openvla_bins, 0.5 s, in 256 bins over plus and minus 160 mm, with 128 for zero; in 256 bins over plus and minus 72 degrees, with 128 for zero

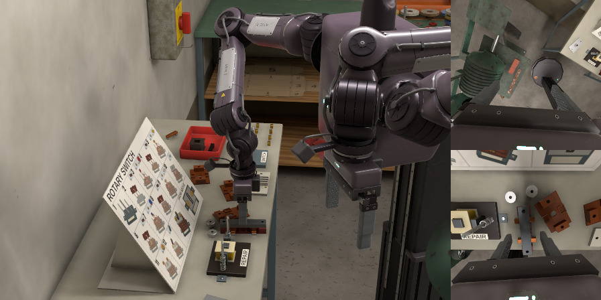R 47 170 1821, 2 88 47, 4 -47 88, 59. L 197 113 1097, 2 88 47, -27 -45 85, 110. Base. Camera 1068, -2 -88 -47

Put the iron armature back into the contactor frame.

129 143 136 128 128 128 88 128 128 128 128 128 128 255 128 128 128
